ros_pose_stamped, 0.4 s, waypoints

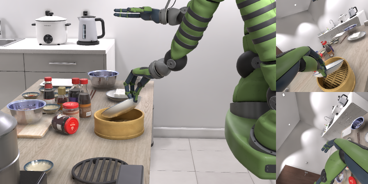R 583 -243 464, 90 43 9, 44 -89 -14, 118, tips 15 -28 141, 23 110 144, 6 110 144. L 526 -68 153, 31 -21 -93, -77 52 -37, 0, tips 15 -36 146, 23 -50 143, 6 -52 144. Camera 443 1366 561, 5 -96 -26, -100 -5 0
right_pose: {position: {x: 0.5831, y: -0.2431, z: 0.4635}, orientation: {x: -0.668, y: -0.103, z: -0.706, w: 0.214}}
right_gripper: {position: 0.1181}
right_thumb: {thumb_x: 0.0151, thumb_y: -0.0277, thumb_z: 0.1408}
right_index: {index_x: 0.0232, index_y: 0.1102, index_z: 0.1438}
right_middle: {middle_x: 0.0062, middle_y: 0.1104, middle_z: 0.1438}
left_pose: {position: {x: 0.5257, y: -0.0683, z: 0.1534}, orientation: {x: -0.460, y: 0.867, z: -0.168, w: 0.089}}
left_gripper: {position: 0.0001}
left_thumb: {thumb_x: 0.0150, thumb_y: -0.0362, thumb_z: 0.1457}
left_index: {index_x: 0.0227, index_y: -0.0502, index_z: 0.1434}
left_middle: {middle_x: 0.0065, middle_y: -0.0525, middle_z: 0.1440}

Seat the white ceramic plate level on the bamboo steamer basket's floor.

right_pose: {position: {x: 0.5831, y: -0.2432, z: 0.4636}, orientation: {x: -0.667, y: -0.103, z: -0.706, w: 0.214}}
left_pose: {position: {x: 0.5316, y: -0.0724, z: 0.1154}, orientation: {x: -0.461, y: 0.867, z: -0.166, w: 0.088}}
left_gripper: {position: 0.0000}
left_thumb: {thumb_x: 0.0210, thumb_y: -0.0622, thumb_z: 0.1416}
left_index: {index_x: 0.0201, index_y: -0.0359, index_z: 0.1357}
left_middle: {middle_x: 0.0052, middle_y: -0.0404, middle_z: 0.1369}
